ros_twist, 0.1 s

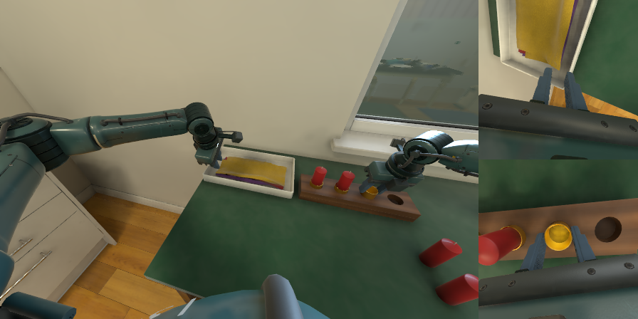R 553 -329 66, 27 2 -96, 5 -100 0, 40. L 546 174 109, 38 -4 -93, -92 7 -38, 21. Base. Camera 114 16 481, 77 15 -62, 19 -98 0

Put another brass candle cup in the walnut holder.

right_twist: {linear: {x: 0.001, y: 0.002, z: -0.016}, angular: {x: 0.00, y: 0.00, z: 0.00}}
right_gripper: {position: 0.033}
left_twist: {linear: {x: 0.000, y: 0.000, z: 0.000}, angular: {x: 0.00, y: 0.00, z: 0.00}}
left_gripper: {position: 0.021}
cmd_vel: {linear: {x: 0.000, y: 0.000}, angular: {z: 0.00}}
